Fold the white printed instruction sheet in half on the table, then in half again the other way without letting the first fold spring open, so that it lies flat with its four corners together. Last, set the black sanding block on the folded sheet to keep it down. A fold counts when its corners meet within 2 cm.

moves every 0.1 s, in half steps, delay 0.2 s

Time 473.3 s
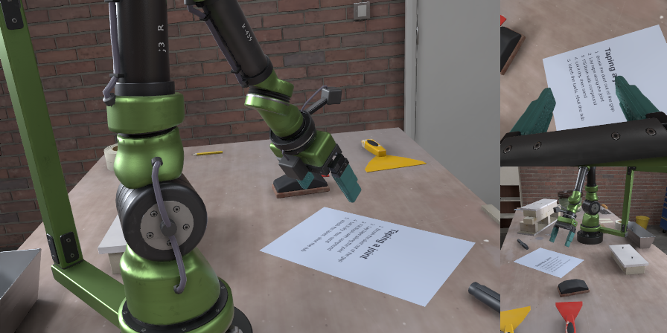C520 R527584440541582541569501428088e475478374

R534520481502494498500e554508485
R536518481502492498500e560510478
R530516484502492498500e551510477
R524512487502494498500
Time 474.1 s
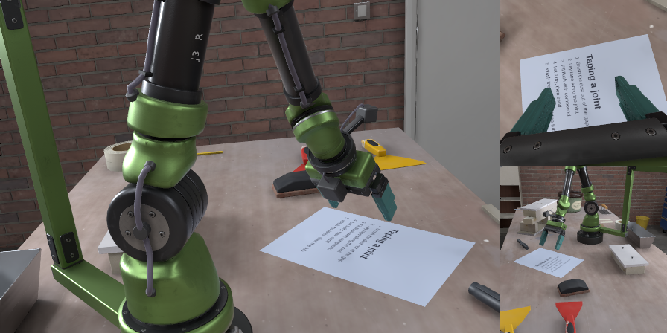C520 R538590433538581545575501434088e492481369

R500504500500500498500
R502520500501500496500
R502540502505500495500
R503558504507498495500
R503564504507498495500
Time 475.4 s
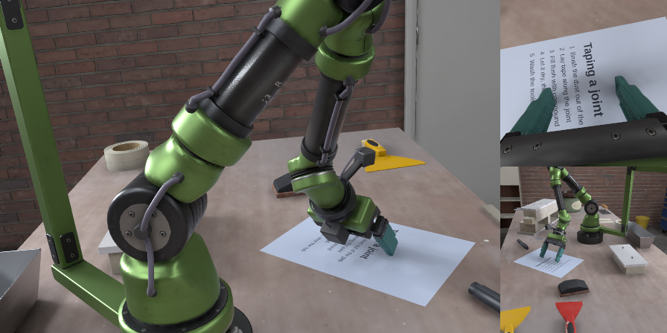C520 R539607434542577549576500435088e521497364

hold
hold
hold
hold
hold
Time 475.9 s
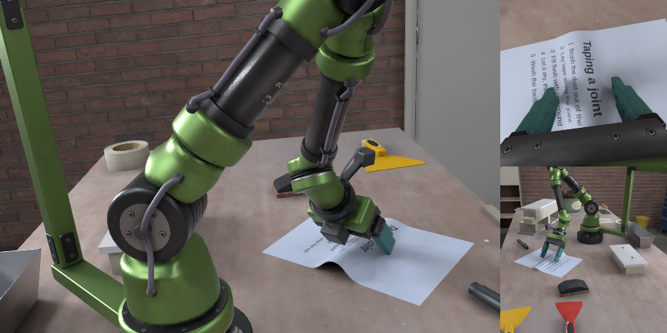C520 R539607434542576549576500435079e522498364

R500504498500500502490
R500504498500500500490
hold
R500504500498500502500
hold
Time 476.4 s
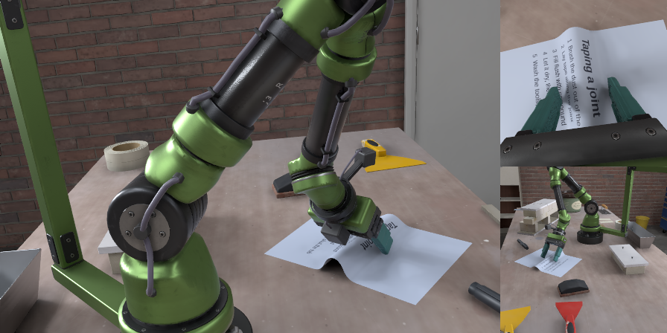C520 R539607434542576549576500435069e522498364

R500504500498500500490
R500504500500500500490
hold
hold
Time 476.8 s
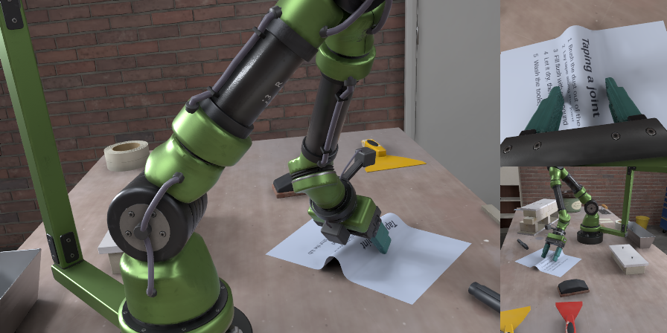C520 R539607434542576549576500435059e521498364

R500504498498500500490
R500504498498500502490
R500504500500502502490
hold
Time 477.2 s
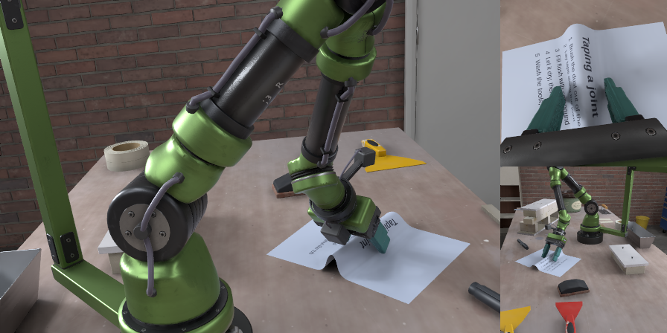C520 R539607434542576549576500435059e522498364

R498502500498500500493
R498500500
R498498500500500502490
R500494500500500502490
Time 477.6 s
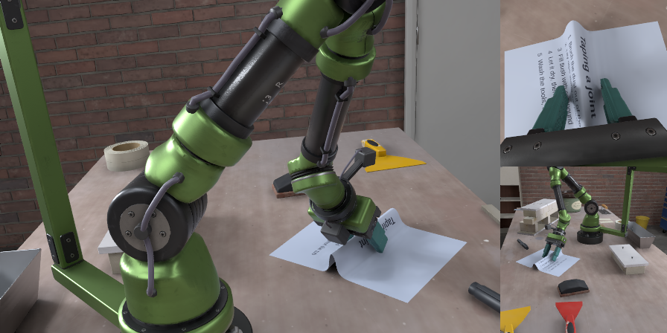C520 R539607434542576549576500434049e521498364

R500490500500500500490
R500488500500500500490
R500488500500500500490
R500488500500500500490
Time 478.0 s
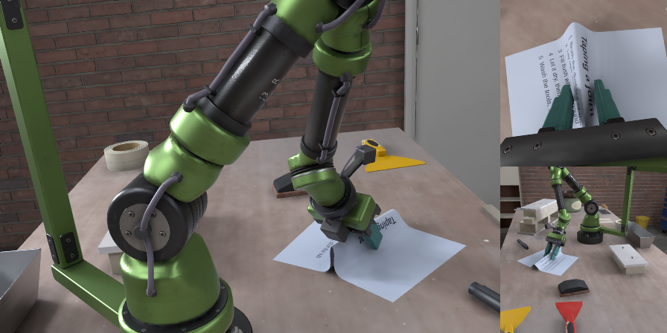C520 R539605434542577549576500435029e520496364

R500486500500500500490
R500486500
R500484500500500500495
R500482500
